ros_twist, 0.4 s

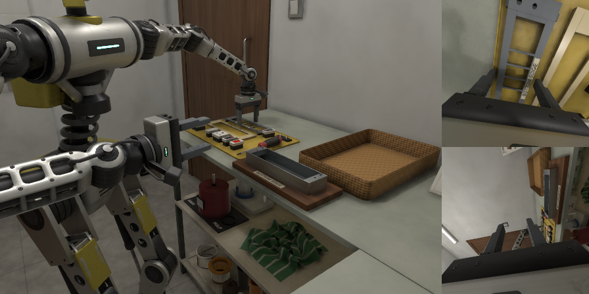R 357 -43 1030, 45 89 0, 0 0 -100, 46. L 240 690 829, 0 0 -100, -58 -82 0, 81. Base. Camera 611 -598 1246, -34 86 -37, 93 36 -2

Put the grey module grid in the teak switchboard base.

right_twist: {linear: {x: 0.000, y: 0.000, z: 0.000}, angular: {x: 0.00, y: 0.00, z: 0.00}}
right_gripper: {position: 0.046}
left_twist: {linear: {x: 0.000, y: -0.001, z: -0.003}, angular: {x: -0.02, y: -0.01, z: 0.00}}
left_gripper: {position: 0.081}
cmd_vel: {linear: {x: 0.000, y: 0.000}, angular: {z: 0.000}}
